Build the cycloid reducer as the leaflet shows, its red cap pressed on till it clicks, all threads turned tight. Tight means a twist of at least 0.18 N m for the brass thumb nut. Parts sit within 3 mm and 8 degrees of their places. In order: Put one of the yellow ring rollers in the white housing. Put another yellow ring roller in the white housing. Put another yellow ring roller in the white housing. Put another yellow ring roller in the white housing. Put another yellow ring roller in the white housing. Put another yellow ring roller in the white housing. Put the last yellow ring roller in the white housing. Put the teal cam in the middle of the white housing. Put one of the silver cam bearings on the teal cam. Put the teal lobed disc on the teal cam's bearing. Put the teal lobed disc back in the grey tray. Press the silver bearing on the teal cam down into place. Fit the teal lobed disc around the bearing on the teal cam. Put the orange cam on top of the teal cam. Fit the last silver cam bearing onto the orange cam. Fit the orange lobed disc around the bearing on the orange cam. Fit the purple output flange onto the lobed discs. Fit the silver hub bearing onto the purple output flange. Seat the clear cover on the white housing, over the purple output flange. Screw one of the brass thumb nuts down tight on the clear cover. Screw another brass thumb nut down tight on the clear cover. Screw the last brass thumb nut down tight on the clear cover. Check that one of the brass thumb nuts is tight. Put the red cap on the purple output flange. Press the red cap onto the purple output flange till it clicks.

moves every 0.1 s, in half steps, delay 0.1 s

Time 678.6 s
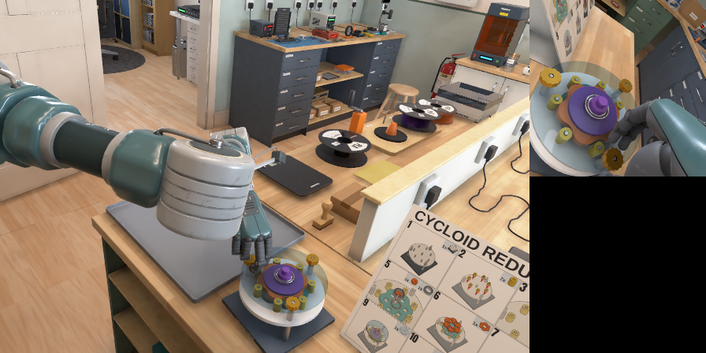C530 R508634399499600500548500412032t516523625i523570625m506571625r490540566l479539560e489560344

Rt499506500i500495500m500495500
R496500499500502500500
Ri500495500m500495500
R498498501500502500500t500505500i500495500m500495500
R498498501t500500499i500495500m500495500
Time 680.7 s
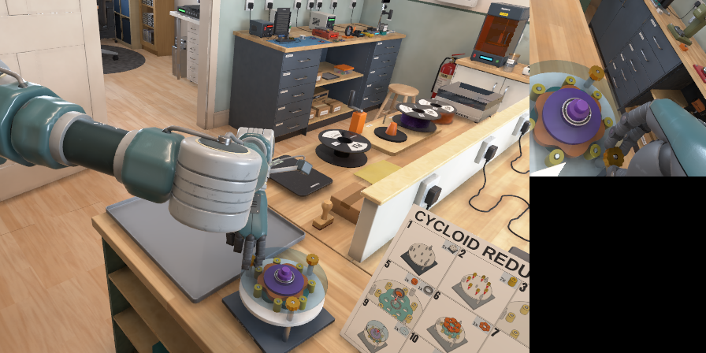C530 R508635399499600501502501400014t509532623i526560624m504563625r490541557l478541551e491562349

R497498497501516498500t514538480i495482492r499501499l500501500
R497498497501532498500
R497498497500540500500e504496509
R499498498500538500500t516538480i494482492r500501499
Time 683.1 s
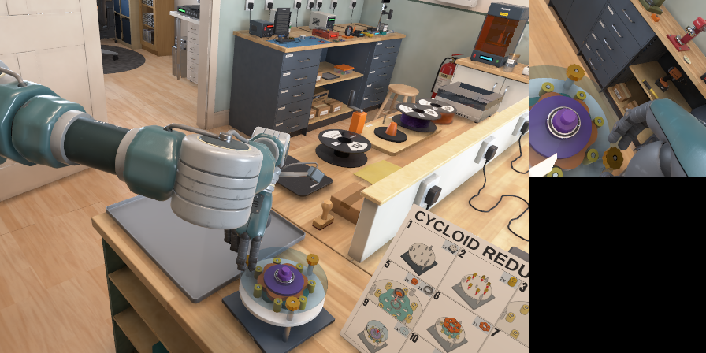C530 R508634398499600501475501403033t515523625i524570625m506571625r490539564l478540559e491561350

R506466487l501499501
R520460466
R537464444
R547474431
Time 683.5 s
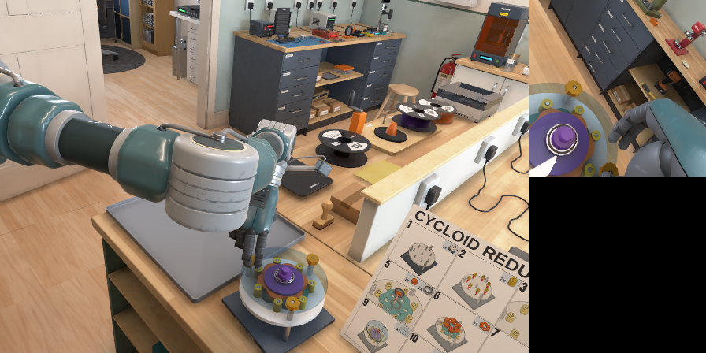C530 R512628394500600501475501403033t515523625i524570625m506571625r490540566l479539560e490560347

R550484427
R550496427
R547502432
R534514447
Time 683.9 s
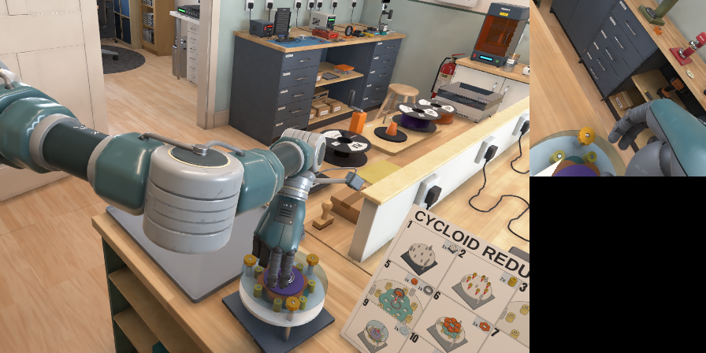C530 R523626379499600501475501403033t515523625i524570625m506571625r490540566l479539560e486559338

R520524466499500498500
R506520485
R501506496
hold
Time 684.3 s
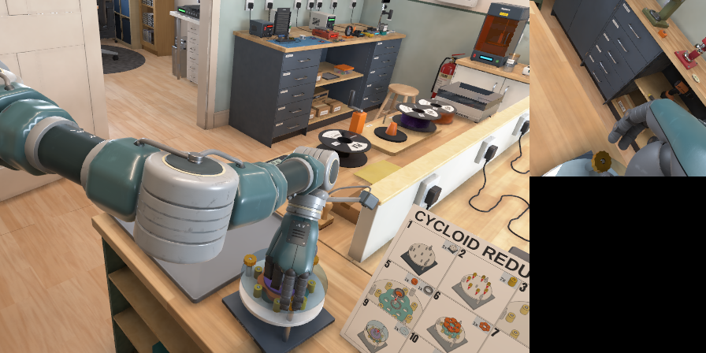C530 R527629373500600501475501403033t515523625i524570625m506571625r490540566l479539560e485560335

hold
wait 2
R498510501t500501500m500499500
R500520500
R500526500
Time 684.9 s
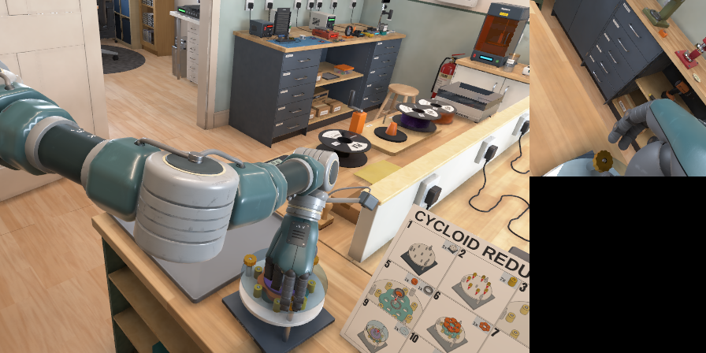C530 R528631373500600501475501403032t515523625i524570625m506570625r490540566l479539560e485560335

R498522499
R496514501
hold
hold
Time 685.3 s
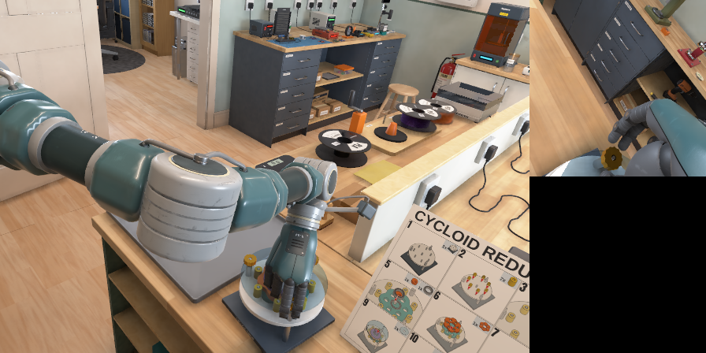C530 R528635373500600501475501403031t515524625i524570625m506570625r490540566l479539560e486561336

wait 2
Rt500503500i500498500m500498500
Rt500505500i500496500m500495500
Rt500505500i500496500
R498498499500502500500t500505500i500496500m500495500
Rt500500499i500496500m500495500
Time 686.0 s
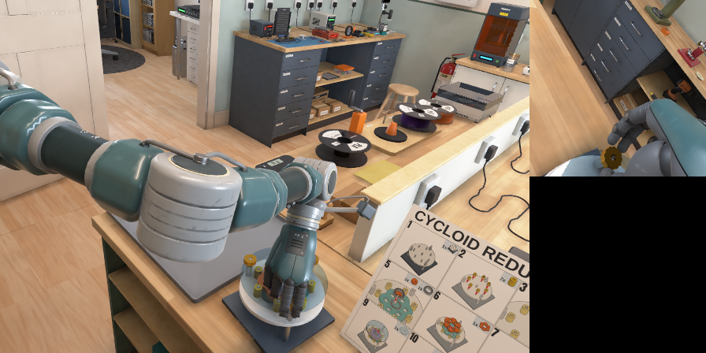C530 R528635373500600501475501403024t515527625i524567625m506566625r490540566l479539560e486561336

R496498499500504500500t500500499i500496500m500495500
R496498499500516500500i500496500m501500500
R496498499500528500500t501500500i500495500m500501500
R498498501498522499500t502515496i499495498m500493497r500500499l500500499
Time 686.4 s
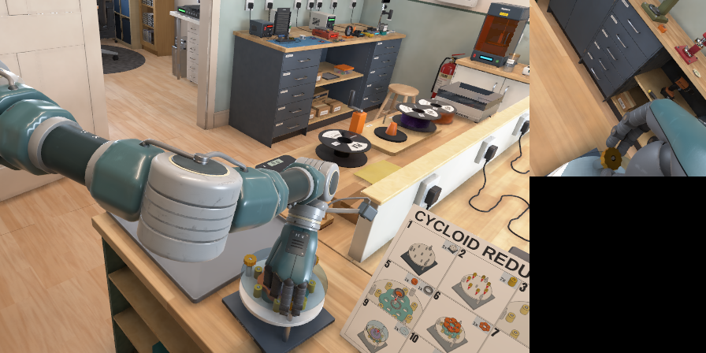C530 R528635373500600501470501405021t514526624i524563625m506562626r490540566l479539560e486562337

Rt504530490i498489496m499485494r500500497l500500497
R496498501500502500500t504527491m499487495l501500497
Rt504526491i498489496m499487494r500500497
R496498499t505529489i497486495m499485493r500500497l501501497
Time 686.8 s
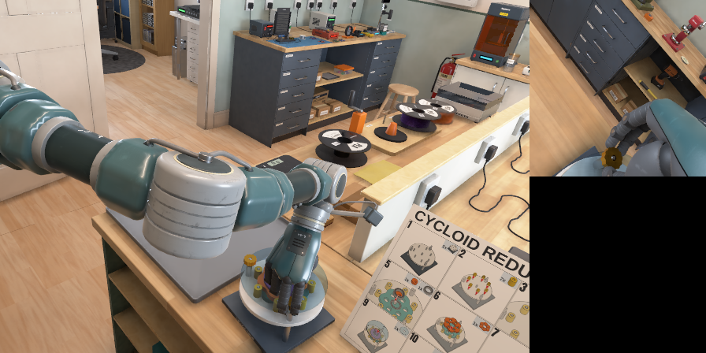C530 R528635373500600500460500408017t514529624i524562625m507562625r490540564l479539558e486562338

R496498499501502498500t506535484i496484493m499483491
R496498499501518498500t506538481i496482492m499481490r500500497l500500498
R496498499500534500500r500500497l500500498
R496498499500542500500t508538482l500500498e508500515
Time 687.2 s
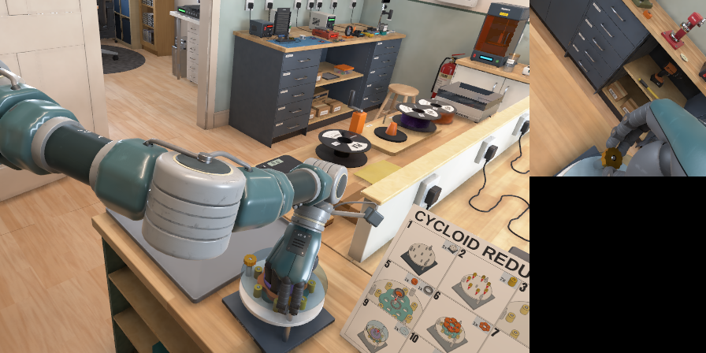C530 R528635373500600500456500410017t513529624i523561625m507561625r490540560l479540555e486562338

R498498499500542500500r500501498l500501498
R498498499500528500500
Rt513539482i498484494m495480490r500501499l500501499
hold
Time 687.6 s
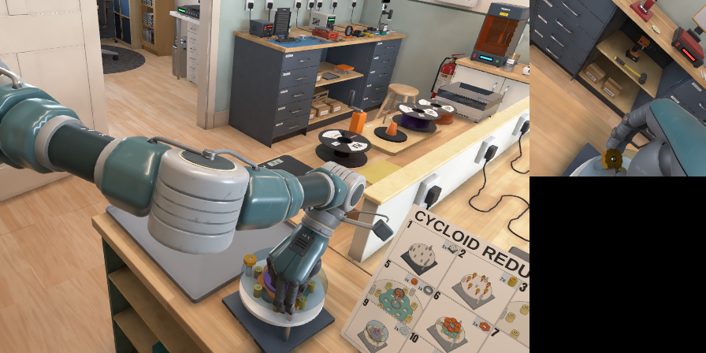C530 R528635373500600500434500425016t508530623i523560624m511562625r490541558l479540552e487562340

Rt515539481m494479489r499501499l500501499
R496498499501504498500
R496498499501518498500
R497498497500534500500t515537481i495481491m504490495r500501499
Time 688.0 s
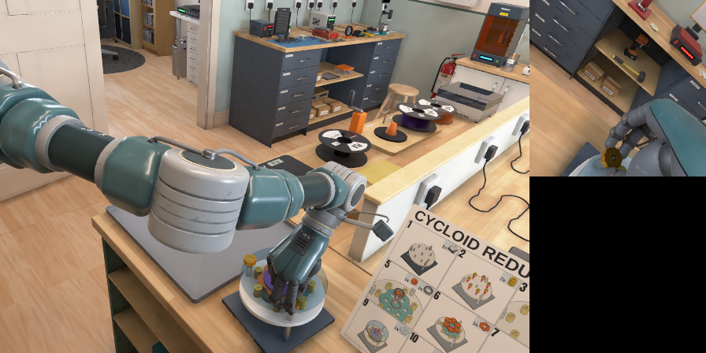C530 R528635373500600500433500425012t510531623i525561625m502556623r490541557l478541552e487562340

R497498495500542500500
R498498493500542500500i494479491r500502499
R498496491500530500500t514535483m500488494
hold
